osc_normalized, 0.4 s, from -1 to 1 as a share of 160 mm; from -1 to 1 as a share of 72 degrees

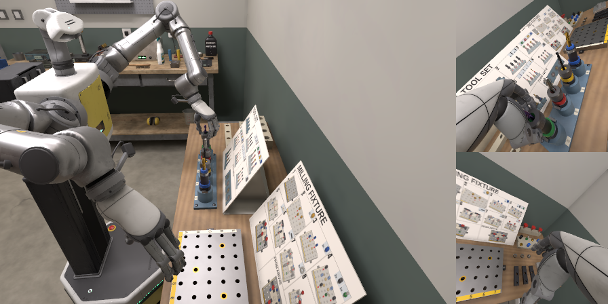R 412 -618 294, 0 0 -100, 81 -59 0, 104, tips 9 -10 133, 25 112 135, 7 113 135, -11 113 131. L 524 84 158, -1 0 -100, -80 60 1, 40, tips 14 -22 134, 26 -77 136, 7 -78 136, -11 -72 131. Base. Camera 524 -953 735, 8 83 -55, 100 -10 0

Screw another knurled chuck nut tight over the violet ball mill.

[0.000, 0.000, 0.000, 0.000, 0.000, 0.000, -1.00, 0.000, 0.000, 0.000, 0.000, 0.000, 0.000, 0.000, 0.000, 0.000, 0.000, 0.000, 0.000, -0.001, -0.004, 0.000, 0.003, -0.001, 0.636, 0.05, -0.007, 0.017, -0.001, -0.006, -0.026, 0.000, 0.000, -0.020, 0.000, 0.000, -0.054, 0.000, 0.000, 0.000, 0.000]
